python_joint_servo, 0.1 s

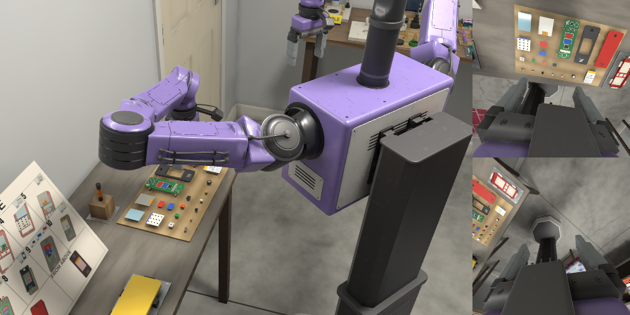R joints 144 42 60 116 97 102 -150, 401 -139 357, 0 0 -100, 0 -100 0, 94. L joints 131 72 45 130 67 94 -119, 390 273 184, 0 0 -100, 61 -80 0, 94. Torso joints 835. Base. Camera -523 771 962, 64 -47 -61, -57 -82 3
right.servo_j([2.512, 0.732, 1.054, 2.018, 1.693, 1.774, -2.624])
right.gripper.move(0.094)
left.servo_j([2.285, 1.263, 0.788, 2.268, 1.176, 1.638, -2.069])
left.gripper.move(0.094)
torso.move(0.835)
base.move(0.000, 0.000, 0.000)

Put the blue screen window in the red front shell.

right.servo_j([2.512, 0.729, 1.055, 2.016, 1.694, 1.774, -2.623])
left.servo_j([2.332, 1.342, 0.741, 2.211, 1.132, 1.695, -2.213])
